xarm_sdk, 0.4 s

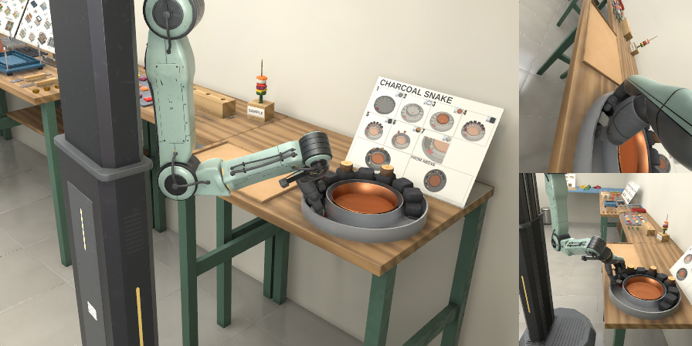R 414 -143 36, 31 -13 -94, 38 92 0, 24, tips 19 27 149, 19 87 150, 8 54 84, -13 49 78. Base. Camera -647 -1196 836, 57 70 -43, 78 -62 3
arm.set_servo_cartesian([414.2, -142.9, 35.5, 179.9, 19.8, 157.5])
arm.set_gripper_position(180)
arm.move_thumb(19.3, 27.1, 148.6)
arm.move_index(19.3, 87.5, 149.6)
arm.move_middle(8.2, 53.7, 84.2)
arm.move_ring(-13.3, 48.7, 77.7)
base.move(0.0, 0.0, 0.0)

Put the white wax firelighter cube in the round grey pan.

arm.set_servo_cartesian([422.0, -135.5, 102.4, 180.1, 19.4, 155.6])
arm.set_gripper_position(172)
arm.move_thumb(19.5, 26.9, 148.6)
arm.move_index(19.9, 85.0, 150.3)
arm.move_middle(8.2, 53.7, 87.3)
arm.move_ring(-13.3, 48.7, 78.9)
